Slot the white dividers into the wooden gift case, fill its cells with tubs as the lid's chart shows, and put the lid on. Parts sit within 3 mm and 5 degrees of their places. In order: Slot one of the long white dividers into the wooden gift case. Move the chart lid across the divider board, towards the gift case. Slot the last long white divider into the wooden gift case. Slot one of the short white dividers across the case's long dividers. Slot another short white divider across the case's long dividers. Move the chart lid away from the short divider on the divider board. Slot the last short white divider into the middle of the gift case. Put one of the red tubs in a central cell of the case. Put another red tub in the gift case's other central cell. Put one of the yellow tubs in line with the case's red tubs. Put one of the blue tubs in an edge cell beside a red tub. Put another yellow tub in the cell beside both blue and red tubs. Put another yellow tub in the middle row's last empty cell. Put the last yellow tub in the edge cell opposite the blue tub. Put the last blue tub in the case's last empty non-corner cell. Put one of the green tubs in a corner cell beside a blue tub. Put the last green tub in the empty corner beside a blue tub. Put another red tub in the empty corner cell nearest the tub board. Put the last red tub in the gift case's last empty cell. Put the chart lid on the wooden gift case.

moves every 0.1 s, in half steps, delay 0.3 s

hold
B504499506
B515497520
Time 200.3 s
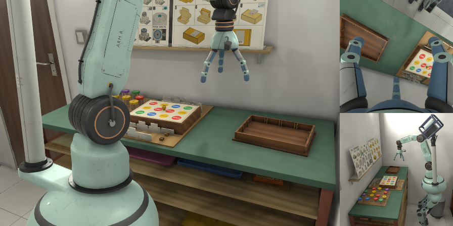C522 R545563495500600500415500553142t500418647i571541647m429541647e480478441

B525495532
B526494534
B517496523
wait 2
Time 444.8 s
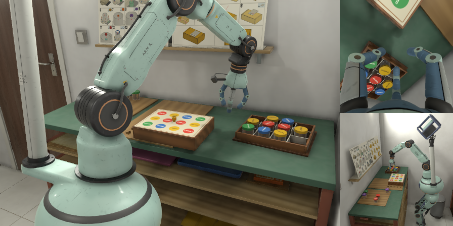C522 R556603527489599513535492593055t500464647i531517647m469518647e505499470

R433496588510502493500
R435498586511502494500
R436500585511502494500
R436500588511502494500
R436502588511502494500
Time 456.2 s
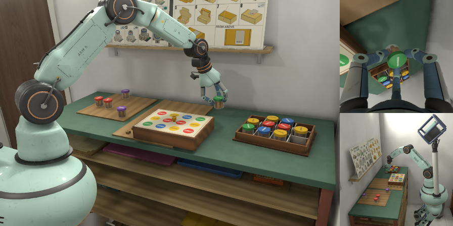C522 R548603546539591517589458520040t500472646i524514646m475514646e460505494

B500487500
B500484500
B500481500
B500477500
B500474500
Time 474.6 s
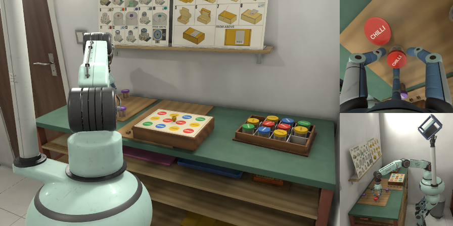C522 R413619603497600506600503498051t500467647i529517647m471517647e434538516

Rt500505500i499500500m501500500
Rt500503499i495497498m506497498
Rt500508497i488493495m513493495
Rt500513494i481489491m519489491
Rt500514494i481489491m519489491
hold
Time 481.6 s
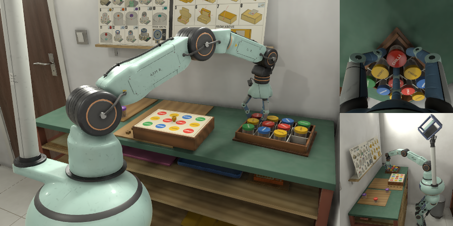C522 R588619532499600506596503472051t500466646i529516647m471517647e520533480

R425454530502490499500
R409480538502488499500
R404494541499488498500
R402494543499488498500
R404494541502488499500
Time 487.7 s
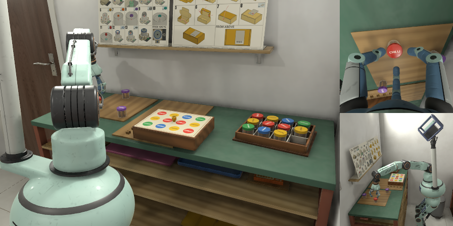C522 R399609612506599510587489548056t500464646i531518647m469518647e417537522

hold
hold
R499514498
R499530498
R499536498
R500534500
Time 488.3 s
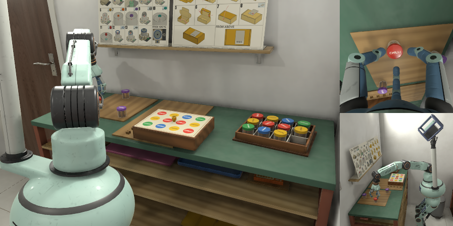C522 R399610612506599510587489548056t500464646i531518647m469518647e417537522

R500524500
R500516500
hold
R500502500
Rt500505500i495497500m505497500
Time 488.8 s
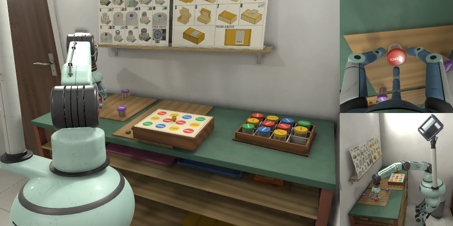C522 R399618612506599510587489547056t500464646i531518647m469518647e417540522

hold
Rm505497500
Rt500504501i495497500m505497500
Rt500504501i495497500m505497500
Rt500505500i495497500m505497500
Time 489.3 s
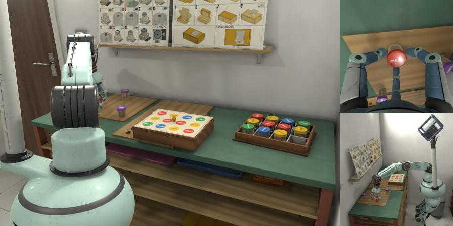C522 R399619612506599510587489548047t500469646i528516647m473516647e417540522

Ri496498498m505498498
Rt500508496i489494495m512494495
Rt500514494i482490491m518490491
Rt500515494i480489491m519489491
hold
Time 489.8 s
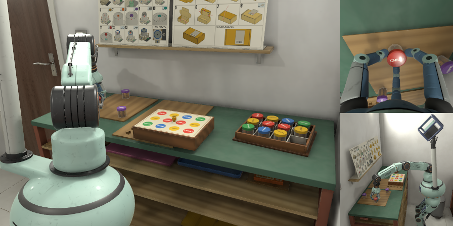C522 R399618611506599510587489548042t500471647i525515647m475514647e417539522

Ri481489492
hold
hold
R500476500
R500448500
R503430498
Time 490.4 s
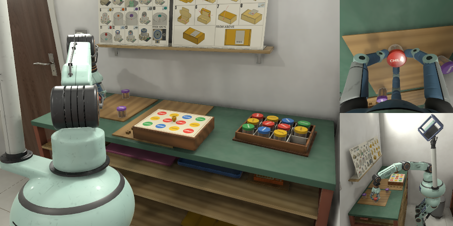C522 R399619612506599510587489548039t500472646i524514646m476513647e417540522

R511426492
R539442476
R570460456
R595478440
R607490433
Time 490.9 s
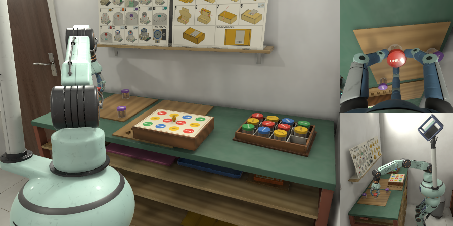C522 R401604610506599511587489548039t500472646i524514646m476513647e418533520

R614494428
R611496428
R614496428499502498500
R612494430m519491492
R610494431498502501500
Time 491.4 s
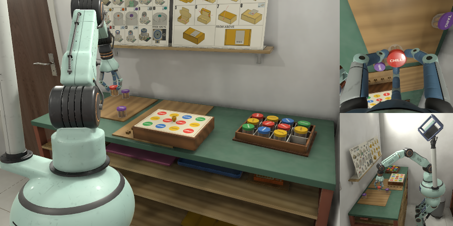C522 R428599594506599511587489548039t500472646i524514646m476513647e432507508

R610494431
R612496430
R610496431
R610496431
R612496430499502498500
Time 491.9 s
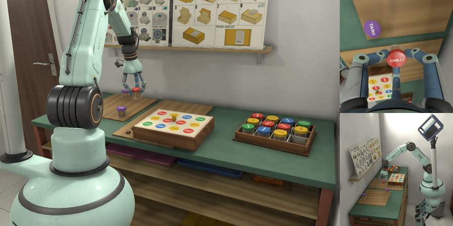C522 R459598575506599511588490546039t500472646i525514646m476514647e446494494

R612498430
R612498430
R613498431
R613500431
R610500431499502498500
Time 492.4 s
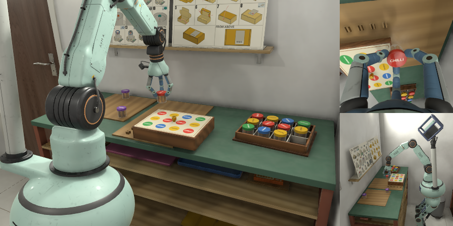C522 R489597556506599511588490546039t500473646i525514646m476514647e456488483

R610500431
R610502431
R612502430
R613502431500502500500
R613504431
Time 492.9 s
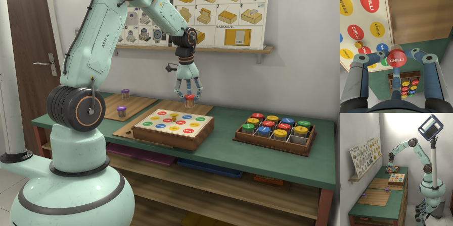C522 R520597537506599511589489545039t500473646i525514646m476514647e466487476

R610504431
R612504430
R613504431
R612506432
R612506430499502498500
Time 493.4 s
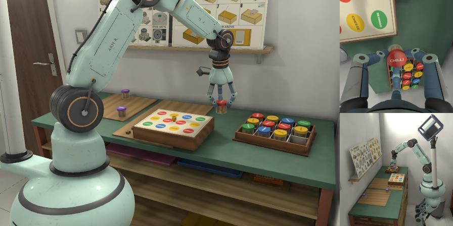C522 R551598518506599511589490545039t500473646i525514646m476514647e481492471

R612506430
R612506432
R612506432
R606506434
R598506440500502497500
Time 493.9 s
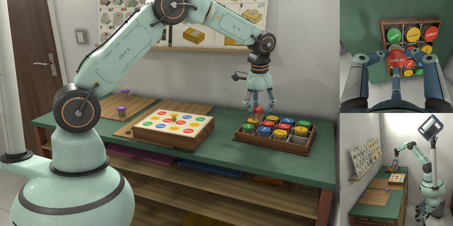C522 R582599499506599510589490544039t500473646i525514646m476514647e499504466

R579512452
R557520466
R531524482
R510520497
R501510502
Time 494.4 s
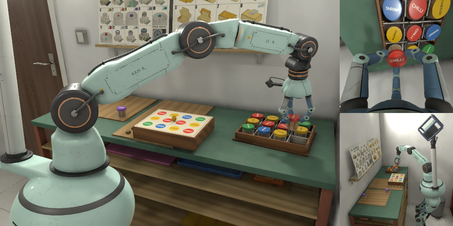C522 R607602483506599510590490543039t500473646i525514646m476514647e517527458

R498504501
hold
hold
Ri481490492
hold
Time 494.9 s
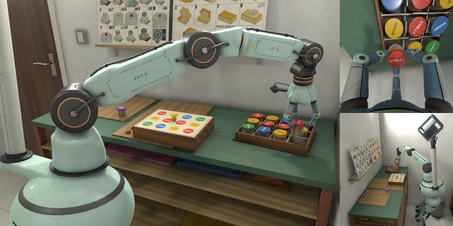C522 R609606482507599510590489543039t500473646i525514646m476514647e521534456

R500504500
R503518500
R504534499
R504544499
R500544500
R500532500
R500518500
